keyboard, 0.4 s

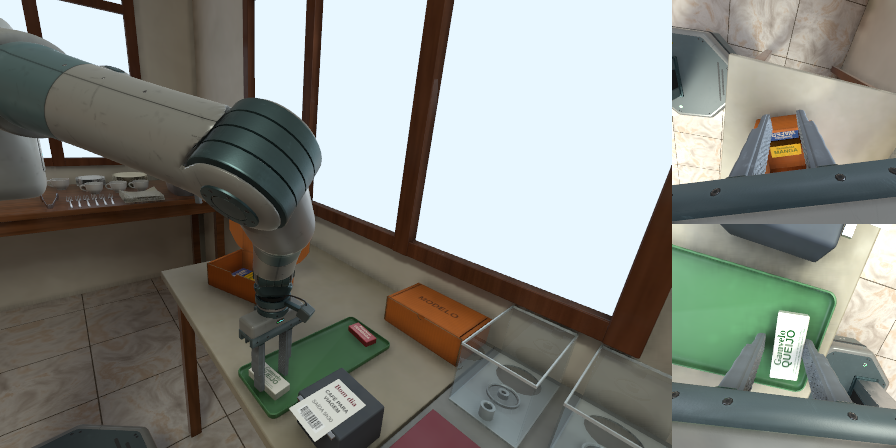R -100 534 558, 0 100 0, -67 0 -74, 53. L -451 299 1112, 12 99 -7, 47 0 88, 35. Base. Camera 556, 2 31 95, 100 -7 0

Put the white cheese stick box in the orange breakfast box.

R> x17
